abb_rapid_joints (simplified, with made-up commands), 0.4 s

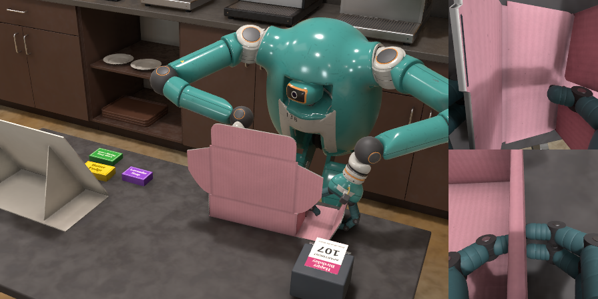R joints 85 57 -77 125 -157 79 0, 537 -107 23, 71 8 -70, 11 -99 0, 4, tips 0 -13 129, 12 8 130, -12 8 130. L joints 85 76 -70 108 -91 56 -33, 521 204 16, 17 -33 -93, 9 -93 34, 48, tips 0 33 129, 12 -33 130, -12 -33 131. Torso joints 401. Base. Camera 1756 504 910, -79 -39 -48, -45 89 1
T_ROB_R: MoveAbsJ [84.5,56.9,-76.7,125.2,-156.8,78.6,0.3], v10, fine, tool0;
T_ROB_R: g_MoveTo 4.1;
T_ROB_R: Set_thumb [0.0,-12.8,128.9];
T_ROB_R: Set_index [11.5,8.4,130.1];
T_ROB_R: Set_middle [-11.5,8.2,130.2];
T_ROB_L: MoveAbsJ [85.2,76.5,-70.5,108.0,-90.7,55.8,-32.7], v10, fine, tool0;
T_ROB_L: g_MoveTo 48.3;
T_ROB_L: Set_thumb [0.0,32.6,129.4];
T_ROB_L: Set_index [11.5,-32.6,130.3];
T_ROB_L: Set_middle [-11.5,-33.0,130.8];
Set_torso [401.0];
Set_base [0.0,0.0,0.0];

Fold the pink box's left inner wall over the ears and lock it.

T_ROB_R: MoveAbsJ [84.4,56.6,-76.8,125.1,-157.1,78.6,0.4], v10, fine, tool0;
T_ROB_R: g_MoveTo 0.0;
T_ROB_R: Set_thumb [0.0,-0.8,121.7];
T_ROB_R: Set_index [11.5,-2.5,123.9];
T_ROB_R: Set_middle [-11.5,-2.8,123.9];
T_ROB_L: MoveAbsJ [89.5,77.1,-70.8,109.3,-88.5,58.2,-30.9], v80, fine, tool0;
T_ROB_L: g_MoveTo 46.5;
T_ROB_L: Set_thumb [0.0,33.3,129.4];
T_ROB_L: Set_index [11.5,-30.6,130.3];
T_ROB_L: Set_middle [-11.5,-30.9,129.9];
Set_base [0.0,0.1,0.0];
